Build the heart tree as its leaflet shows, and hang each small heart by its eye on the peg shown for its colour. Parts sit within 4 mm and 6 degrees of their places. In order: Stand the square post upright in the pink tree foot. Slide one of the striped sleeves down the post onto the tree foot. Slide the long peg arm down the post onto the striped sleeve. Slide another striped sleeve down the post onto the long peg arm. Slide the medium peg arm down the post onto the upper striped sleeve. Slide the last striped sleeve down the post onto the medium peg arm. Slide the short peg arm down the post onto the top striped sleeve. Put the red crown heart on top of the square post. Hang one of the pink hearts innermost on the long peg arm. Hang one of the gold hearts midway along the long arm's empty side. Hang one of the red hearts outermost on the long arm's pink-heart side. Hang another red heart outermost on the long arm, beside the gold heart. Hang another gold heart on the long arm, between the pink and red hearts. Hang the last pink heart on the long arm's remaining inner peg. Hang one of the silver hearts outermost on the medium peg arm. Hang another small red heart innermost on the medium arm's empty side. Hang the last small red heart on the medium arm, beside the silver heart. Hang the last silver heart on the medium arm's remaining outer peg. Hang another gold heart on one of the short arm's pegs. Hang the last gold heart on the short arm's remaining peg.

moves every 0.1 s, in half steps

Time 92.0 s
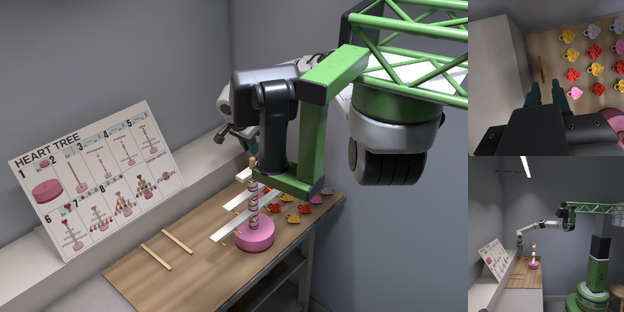C536 R503707542524594524572499431024e554616492

R506536522
R502520508
hold
R500500500500498500500
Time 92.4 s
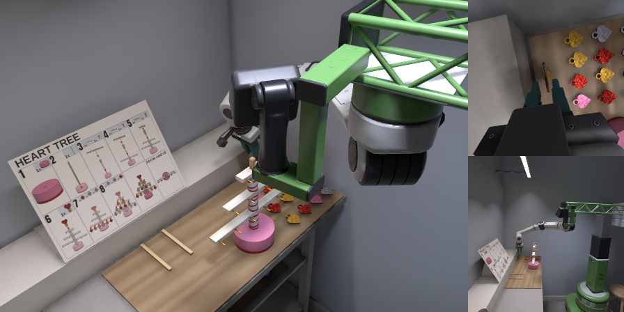C536 R504712546524594525572500431024e552620492

R500498498
hold
R500502500
R504516504500502500500
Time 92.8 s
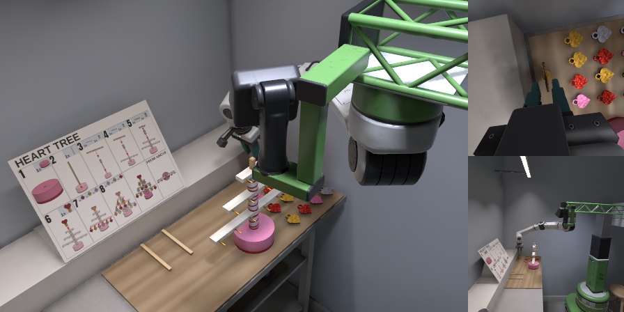C536 R504712545524594525573500431024e552620492

R508530508
R510536508500502500500
R508534508
R508530508
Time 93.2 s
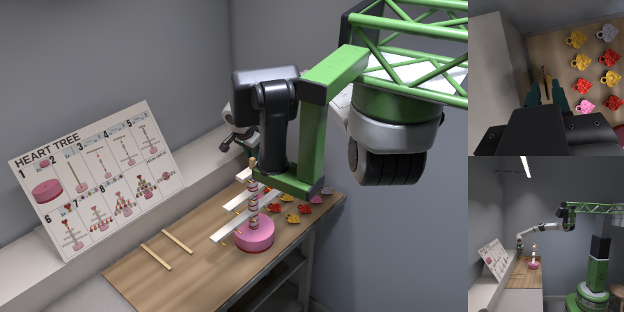C536 R505719547524594524572500430024e551625491

R506524506
R504514504
hold
hold
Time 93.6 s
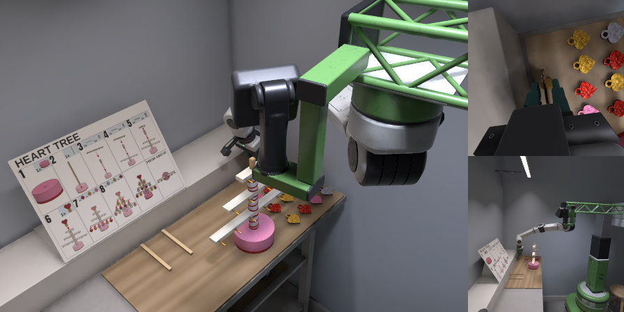C536 R506723548524594524572500430024e550628490

R500498500500500502476
hold
R500498500500500500500
hold
